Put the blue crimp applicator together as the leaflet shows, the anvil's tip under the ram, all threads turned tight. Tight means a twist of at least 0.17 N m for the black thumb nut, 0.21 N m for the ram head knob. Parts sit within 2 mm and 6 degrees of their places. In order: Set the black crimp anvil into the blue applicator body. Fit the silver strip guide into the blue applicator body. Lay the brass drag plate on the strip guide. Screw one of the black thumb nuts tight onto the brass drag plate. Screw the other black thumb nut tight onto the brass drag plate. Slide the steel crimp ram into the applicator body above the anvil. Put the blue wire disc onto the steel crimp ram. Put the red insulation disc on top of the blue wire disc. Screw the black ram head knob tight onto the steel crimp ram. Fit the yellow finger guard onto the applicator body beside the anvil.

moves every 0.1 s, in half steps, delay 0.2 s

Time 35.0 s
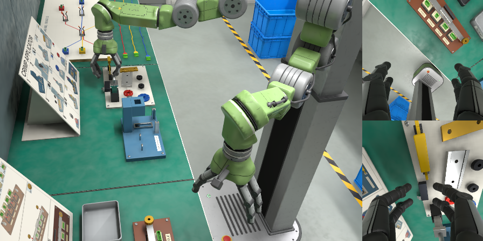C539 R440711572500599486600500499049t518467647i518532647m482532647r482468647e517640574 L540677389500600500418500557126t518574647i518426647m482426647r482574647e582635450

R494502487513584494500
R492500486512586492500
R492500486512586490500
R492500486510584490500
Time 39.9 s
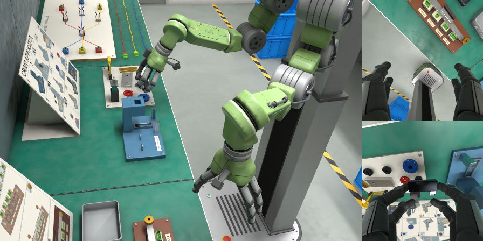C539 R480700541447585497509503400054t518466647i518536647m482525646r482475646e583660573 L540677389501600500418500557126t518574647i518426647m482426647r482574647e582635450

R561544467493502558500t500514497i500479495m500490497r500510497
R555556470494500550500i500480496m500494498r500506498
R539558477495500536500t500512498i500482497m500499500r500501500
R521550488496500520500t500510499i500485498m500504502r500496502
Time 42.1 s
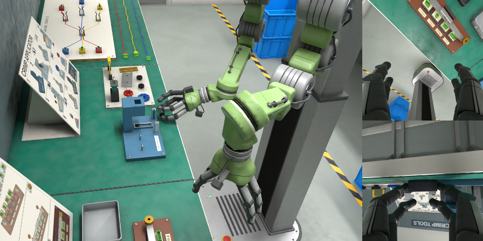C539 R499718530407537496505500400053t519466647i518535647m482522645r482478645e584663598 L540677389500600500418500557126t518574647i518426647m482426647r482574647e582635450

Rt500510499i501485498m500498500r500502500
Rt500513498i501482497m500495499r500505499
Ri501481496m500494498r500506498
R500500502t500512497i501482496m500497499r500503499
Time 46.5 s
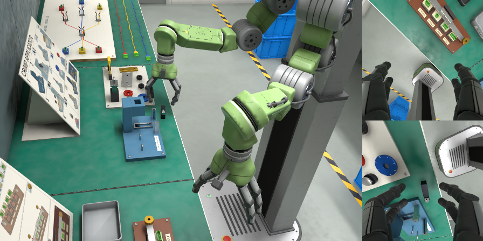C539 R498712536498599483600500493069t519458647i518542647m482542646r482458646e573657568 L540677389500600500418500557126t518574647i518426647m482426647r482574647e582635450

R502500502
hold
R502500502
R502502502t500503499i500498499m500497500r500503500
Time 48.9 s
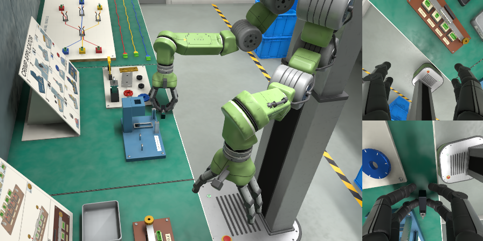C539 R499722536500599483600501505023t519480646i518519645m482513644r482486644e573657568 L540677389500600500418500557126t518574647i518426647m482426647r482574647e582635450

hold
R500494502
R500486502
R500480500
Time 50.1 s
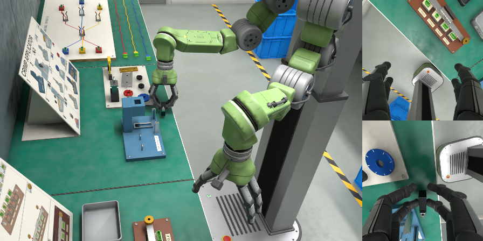C539 R499718536500599483600501505021t519481646i518518645m482513644r482486644e573656568 L540677389500600500418500557126t518574647i518426647m482426647r482574647e582635450

Rt500477499i500516502
Rt500481498i500516500
Rt500484498i500516500
Rt500490499i500516499
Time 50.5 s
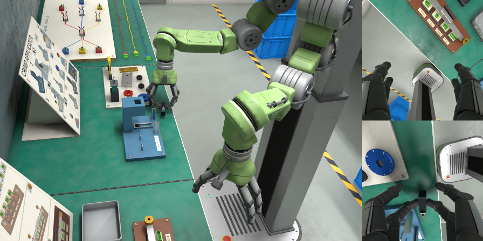C539 R499718536500599483600501505073t519448647i518537649m482513644r482486644e573656568 L540677389500600500418500557126t518574647i518426647m482426647r482574647e582635450

Rt500493500i500516498
Rt500493499i500516497
Rt500493499i500516496
hold
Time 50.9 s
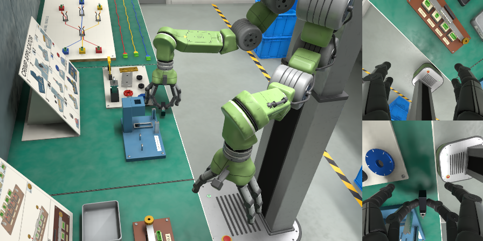C539 R499718536500599483600501505106t519434646i518556647m482513644r482486644e573656568 L540677389500600500418500557126t518574647i518426647m482426647r482574647e582635450

hold
R506494489498512500500
R513490476496528499500
R517488463494546501500
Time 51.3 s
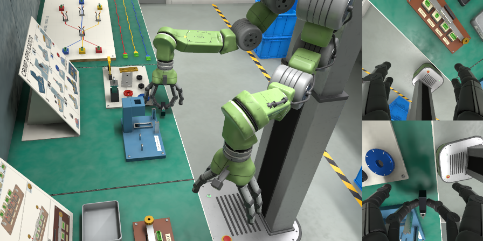C539 R499718536500599483600501504125t519428645i518569644m482513644r482486644e573656568 L540677389500600500418500557126t518574647i518426647m482426647r482574647e582635450

R519486457491560502500
R520484451489576504500
R520482447489588504500
R517482442489594506500
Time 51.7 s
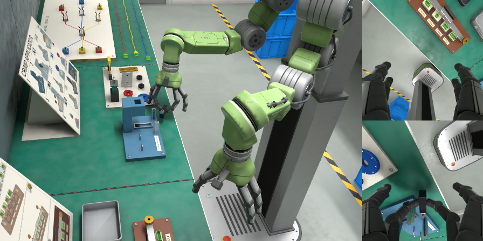C539 R502716528492598480595501468125t519428645i518569644m482513644r482486644e577657570 L540677389501600500418500557126t518574647i518426647m482426647r482574647e582635450

R511484441488594508500
R495484440490594510500
R477486441492590511500
R448494453495562507500
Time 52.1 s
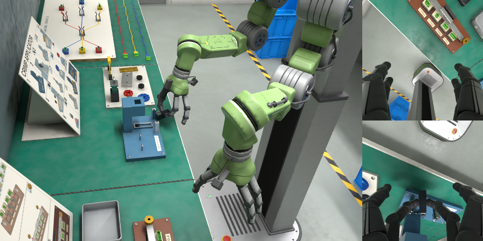C539 R504713516475596485555501417125t519428645i518569644m482513644r482486644e580659574 L540677389500600500418500557126t518574647i518426647m482426647r482574647e582635450

R428506470497528504500
R436516486498508502500
R460524494498502500500t500494499i500504500m500489495
R482514501
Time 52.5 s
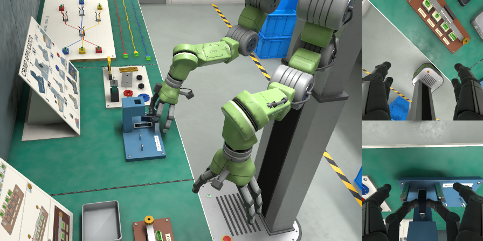C539 R492713507466594494521501402125t519428645i518569644m482513643r482486644e569661566 L540677389500600500418500557126t518574647i518426647m482426647r482574647e582635450

Rt500494499i500504500
Rt500493498i500504499
R502498502t499493497i500505499
Rt499492496
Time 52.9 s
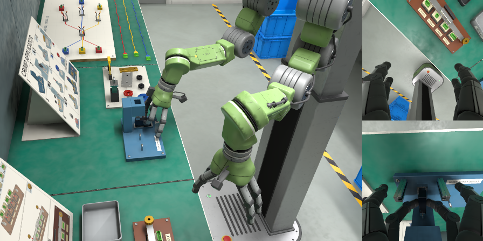C539 R488716507467594493520500402126t519421644i518574644m482513643r482486644e566662563 L540677389500600500418500557126t518574647i518426647m482426647r482574647e582635450

R502502502
R502502502
R502504500
R502506500
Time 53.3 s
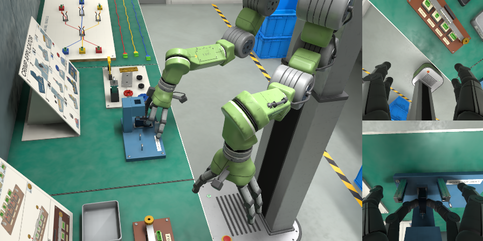C539 R488716507467594493520500402126t518413640i518579643m482513643r482486644e566662563 L540677389500600500418500557126t518574647i518426647m482426647r482574647e582635450

R504506503
R506504503
R506502503
R504504503
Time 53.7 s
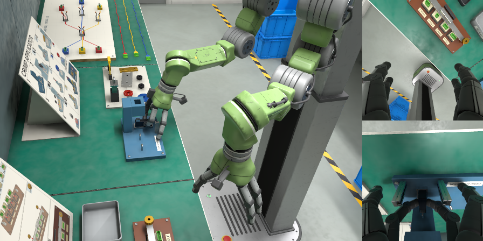C539 R489718507466594493520500402126t518412640i518579643m482513643r482486644e566662563 L540677389500600500418500557126t518574647i518426647m482426647r482574647e582635450

R504506503502500490500
R502508502505500483500
R500504500503500486500
Rt500496498i500504499
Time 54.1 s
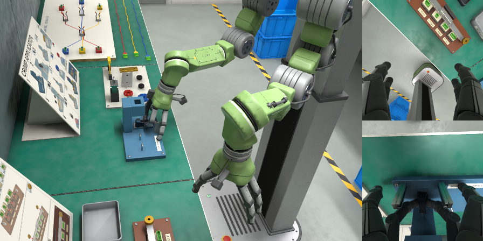C539 R489719507470595494520500402126t518412640i518579643m482513643r482486644e566662563 L540677389500600500418500557126t518574647i518426647m482426647r482574647e582635450

hold
Rt500496498i500504499
Rt500496498i500504499m500508500r500493500
Ri500505498m500506498r500494498
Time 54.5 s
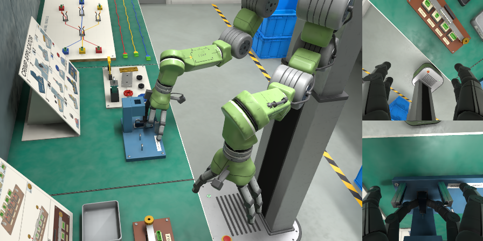C539 R489719507474596495520500402126t518408638i518582642m482513643r482486643e563661560 L540677389500600500418500557126t518574647i518426647m482426647r482574647e582635450

Rt500499499i500505497m500507498r500494498
R502502502t500502501i500504498m500508499r500492499
Rm500507503r500493503
Rm500502503r500498503
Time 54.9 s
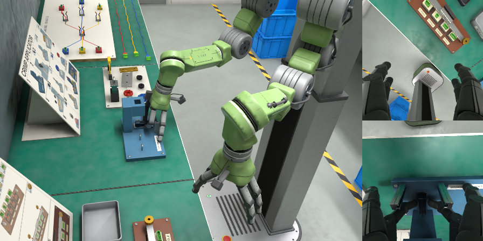C539 R489719507474597495520500402126t518406636i518588640m482519641r482481641e563661560 L540677389500600500418500557126t518574647i518426647m482426647r482574647e582635450

Rm500498503r500502503
Rm500498502r500502502
Rm500500502r500500502
hold
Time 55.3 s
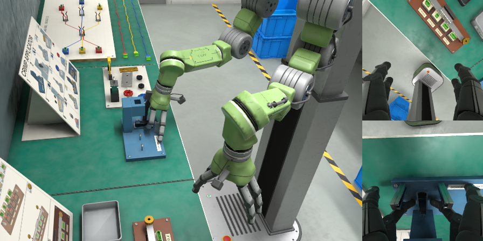C539 R489719507474597495520500402126t518408637i518590639m482523645r482477645e563661560 L540677389500600500418500557126t518574647i518426647m482426647r482574647e582635450

Rr500500501
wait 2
R507486503
R513472505
R521458506
R527450507
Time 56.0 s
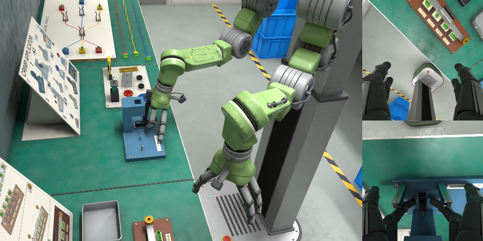C539 R490718507474597495520500402126t518408637i518590639m482523646r482477646e563661561 L540677389500600500418500557126t518574647i518426647m482426647r482574647e582635450

R533452508
R535462509
R523478507
hold
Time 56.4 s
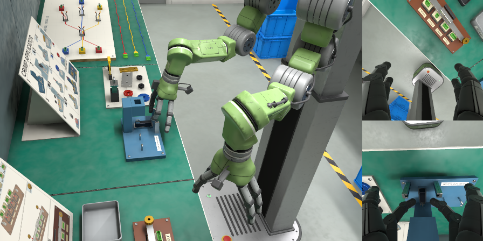C539 R495708508474596495520500402126t518407637i518590639m482523646r482477646e567660563 L540677389500600500418500557126t518574647i518426647m482426647r482574647e582635450

hold
hold
R493496517502494498500t500524509i500479508m500512500r500488500
R481494533502486498500t500530509i500473508
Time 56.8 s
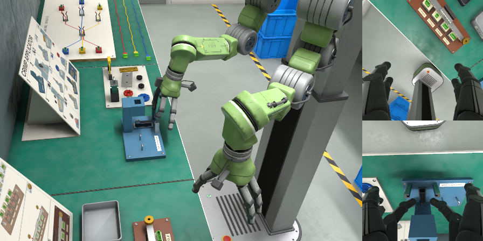C539 R497706508474596495520500402126t518407637i518590639m482523646r482477646e568659564 L540677389500600500418500557126t518574647i518426647m482426647r482574647e582635450

R469492553501476496500t500527507i500476506
R460492570502466492500t500518502i500484502m500504500
R448492590504452491500t500515500i500487500
R439494602508438489500t500516500i500488500
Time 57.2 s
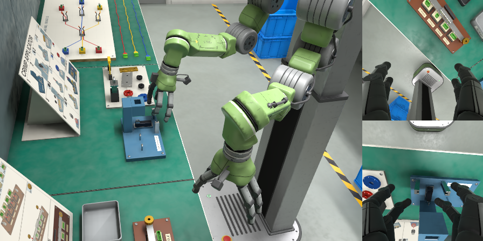C539 R493705516478597493533500406111t518437646i518564646m482534646r482466647e568659565 L540677389500600500418500557126t518574647i518426647m482426647r482574647e582635450

R436496608511428488500t500514500i500488500
R436496610512424488500t500512500i500488500
R438500612516422491500t500510500i500488500
R440504611518422493500t500505500i500488500
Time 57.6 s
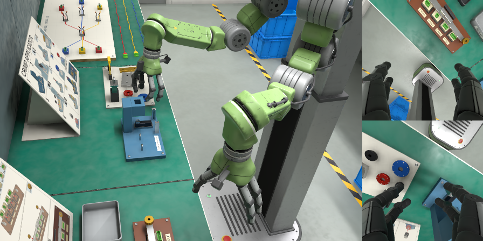C539 R481705537490599490571500430078t518456647i518550647m482535646r482465647e561655565 L540677389500600500418500557126t518574647i518426647m482426647r482574647e582635450

R442510609517426495500t500505500i500495500
R445512607517432497500i500495500
R451516596515444499500m500497500r500503500
R458518580512456500500t500505499i500491499m500491499r500509499
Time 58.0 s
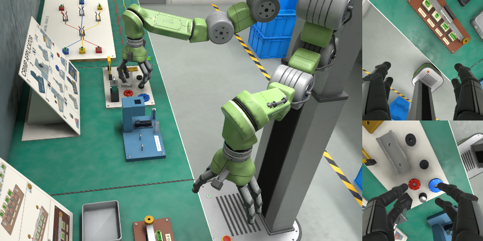C539 R468706560499600497597500477059t518464647i518539647m482535646r482465646e547650566 L540677389500600500418500557126t518574647i518426647m482426647r482574647e582635450

R471520557508470502500t501500500i500498500m500501500r500499500
R481520535506480503500t500499500m500503500r500497500
R491512517
Ri500501500
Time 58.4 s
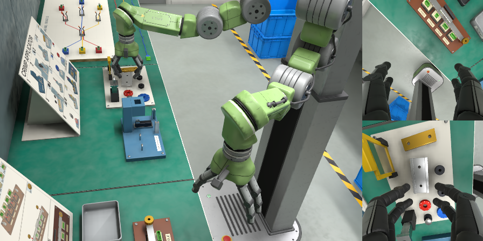C539 R461710575500600503600500505051t519467646i518533646m482531646r482469646e538647569 L540677389500600500418500557126t518574647i518426647m482426647r482574647e582635450

R502498500502500500500
hold
hold
R500508500
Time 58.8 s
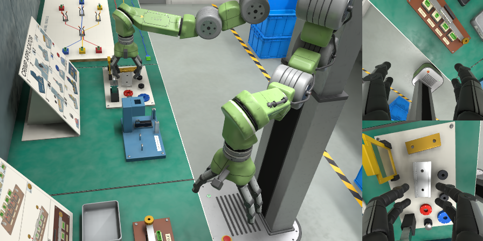C539 R460711576500600505600500508054t518465646i518535646m482535646r482465646e537647570 L540677389500600500418500557126t518574647i518426647m482426647r482574647e582635450

R500520500
R502532500
R502536500
R502534500
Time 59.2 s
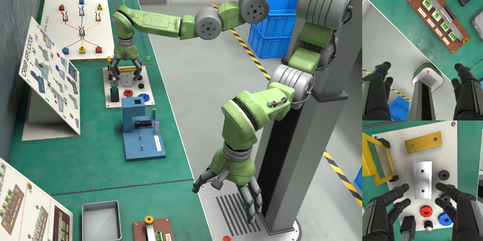C539 R460714576500600505600500508054t518465646i518535646m482535646r482465646e537648570 L540677389500600500418500557126t518574647i518426647m482426647r482574647e582635450

R502524500
R502512500
hold
hold
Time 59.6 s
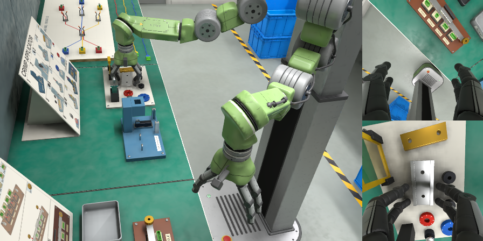C539 R460720576500600505600500508054t518465646i518535646m482535646r482465646e536650570 L540677389500600500418500557126t518574647i518426647m482426647r482574647e582635450

Rt500502500i500497500m500498500r500503500
Rt500508500i500492500m500492500r500508500
Rt500512500i500488500m500488500r500512500
Rt500504499i500494499m500494499r500506499
Rt500512496i500481494m500482495r500518495
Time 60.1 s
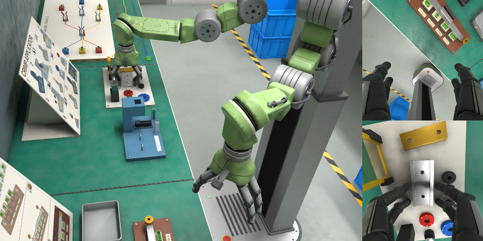C539 R460720576499600505600500508049t518468646i518533647m482533646r482467646e537650570 L540677389500600500418500557126t518574647i518426647m482426647r482574647e582635450

Rt500522492i500467487m500468488r500531488
R502496500t500528489i500461482m500462483r500538483
R502482498
R503464494i500463483
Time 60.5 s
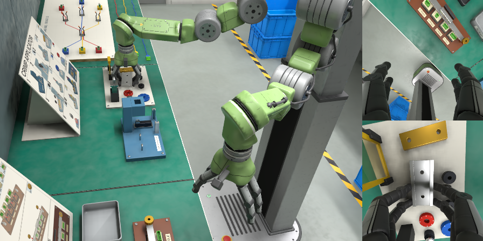C539 R460721576500600505600500508038t518473646i518527646m482527646r482473646e537650570 L540677389500600500418500557126t518574647i518426647m482426647r482574647e582635450

R511444476
R521432453
R529426426500498500500
R534426407500496500500
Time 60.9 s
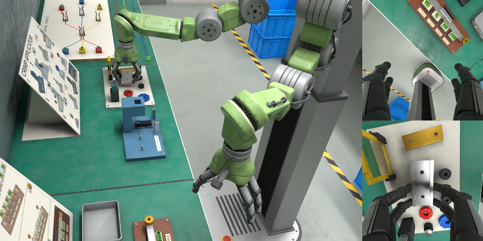C539 R461714574499600505600500508037t518473646i518527646m482527645r482473646e538649569 L540677389501600500418500557126t518574647i518426647m482426647r482574647e582635450

R535430393
R532436388500496498500
R531442384498496498500
R529448381498496498500
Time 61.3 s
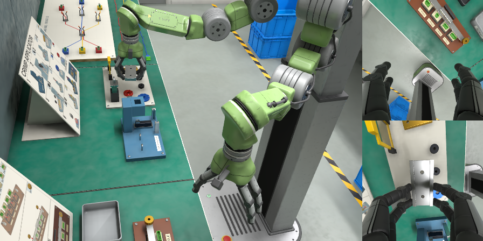C539 R467700556498600505600501509037t518473646i518527646m482527645r482473646e544646564 L540677389501600500418500557126t518574647i518426647m482426647r482574647e582635450

R529454379498496498500
R528460377500496500500
R526466375500496500500
R527474373498494500500
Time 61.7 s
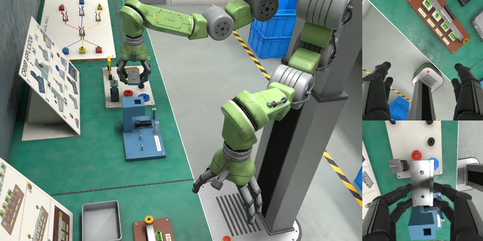C539 R472689532499600505599500512037t518473646i518527646m482527645r482473646e543642556 L540677389501600500418500557126t518574647i518426647m482426647r482574647e582635450

R525482372
R525492372498496500500
R522506374498496500500
R522524378498496500500
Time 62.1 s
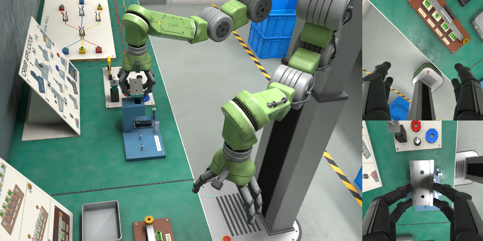C539 R477684505498600506599501515037t518473646i518527646m482527645r482473646e539638545 L540677389501600500418500557126t518574647i518426647m482426647r482574647e582635450

R522554394498496500500
R520578416498496502500
R517590456
R512586490496498501500
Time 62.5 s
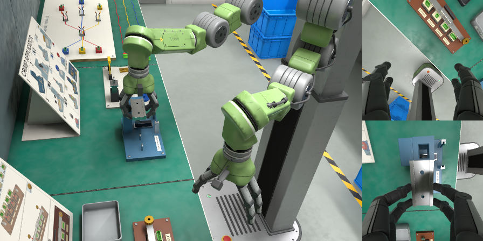C539 R481689480499600506598499518037t518473646i518527646m482527645r482473646e535637531 L540677389501600500418500557126t518574647i518426647m482426647r482574647e582635450

R508572512496498501500
R505550517
R502524513
hold
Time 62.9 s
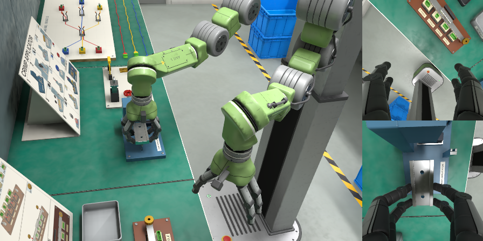C539 R483707474499600506598500520037t518473646i518527646m482527645r482473646e536643528 L540677389500600500418500557126t518574647i518426647m482426647r482574647e582635451

R500498500
hold
hold
R503502505
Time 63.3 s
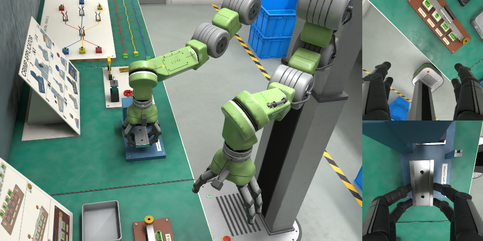C539 R483710475499600505598500520037t518473646i518527646m482527645r482473646e537645529 L540677389500600500418500557126t518574647i518426647m482426647r482574647e582635450

R503506505
R503508505
R502508502
R502510502
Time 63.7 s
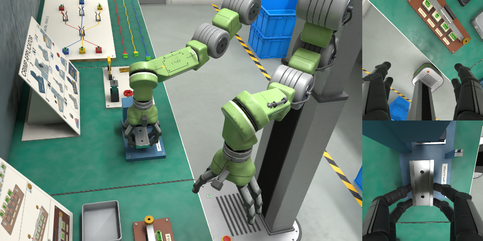C539 R484712476499600505598500520037t518473646i518527646m482527645r482473646e537645530 L540677389500600500418500557126t518574647i518426647m482426647r482574647e582635450

R502510502
R502508502
R502510502
R502512502
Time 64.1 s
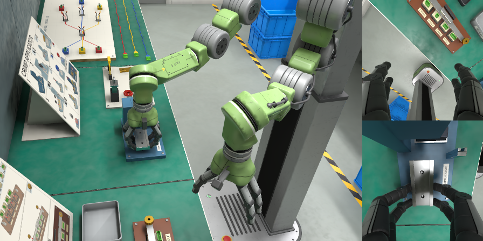C539 R484714476499600505598500520037t518473646i518527646m482527645r482473646e537646530 L540677389500600500418500557126t518574647i518426647m482426647r482574647e582635450

R502510502
R502508502
R502508502
R502508502
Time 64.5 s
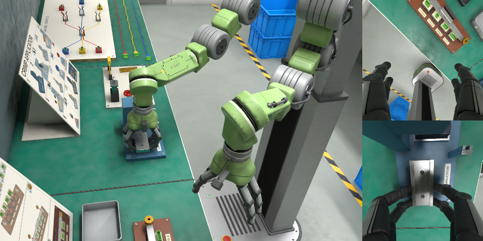C539 R484716476499600505598500520037t518473646i518527646m482527645r482473646e537646529 L540677389500600500418500557126t518574647i518426647m482426647r482574647e582635450

R502508502
R502504502
hold
hold
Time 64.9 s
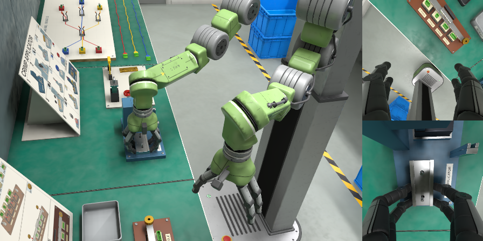C539 R484719476499600505598500520037t518473646i518527646m482527645r482473646e536647529 L540677389500600500418500557126t518574647i518426647m482426647r482574647e582635450

Rt500514496i500480494m500480494r500520494
R502500502t500501500i500499500m500499500r500501500
Rt500499500i500501500m500501500r500499500
Rt500499500i500501500m500501500r500499500
Rt500498500i500501500m500501500r500499500
Rt500498500i500502500m500502500r500498500
Rt500495500i500506500m500506500r500494500
Rm500507501r500493501
Rm500508501r500493501
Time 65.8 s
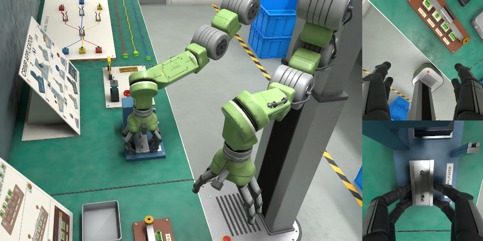C539 R484719476499600505598501520045t518470646i518530646m482529646r482470646e536647529 L540677389500600500418500557126t518574647i518426647m482426647r482574647e582635450

Rm500507501r500494501
R501498504m500506501
R501488504
R502478502
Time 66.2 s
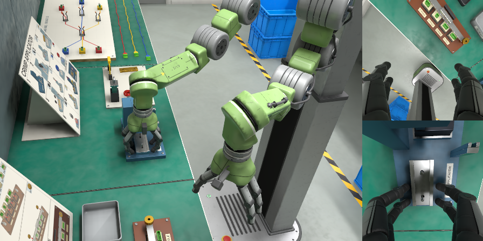C539 R484719475498600505598501520053t518466646i518535646m482536646r482464646e536647529 L540677389500600500418500557126t518574647i518426647m482426647r482574647e582635450

R502470500m500498500r500501500
R504476503m500497500r500503500
R502486502m500496500
hold
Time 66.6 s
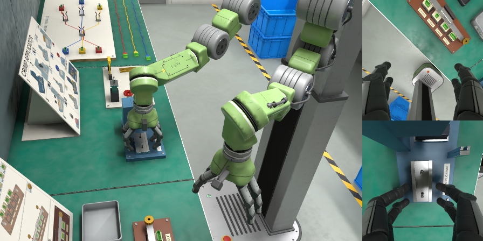C539 R484714476498600505598501520053t518466646i518535646m482538647r482462647e537646530 L540677389501600500418500557126t518574647i518426647m482426647r482574647e582635450

hold
hold
Rt500497501i500502501m500502500r500498500
Rt500488503i500511503m500511502r500489502
Rt500477503i500525503m500525502r500475502
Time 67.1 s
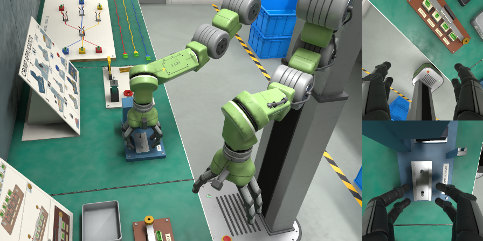C539 R484714476498600505598500520053t518466646i518535646m482535647r482465647e537646530 L540677389500600500418500557126t518574647i518426647m482426647r482574647e582635450

Rt500467500i500533500m500530501r500470501
Rt500473498i500528498m500528498r500472498
Ri500517497
Rt500493498
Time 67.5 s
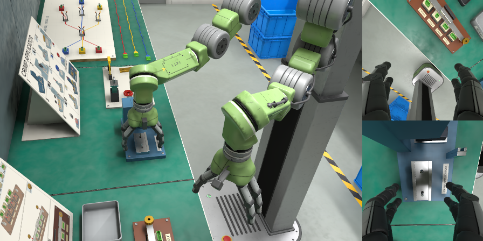C539 R484714476498600505598501520110t518437649i518563649m482561649r482439649e537646530 L540677389500600500418500557126t518574647i518426647m482426647r482574647e582635450

Rm500503499r500497499
hold
hold
R497482507500504500500t500509501i500495500m500495500r500505500
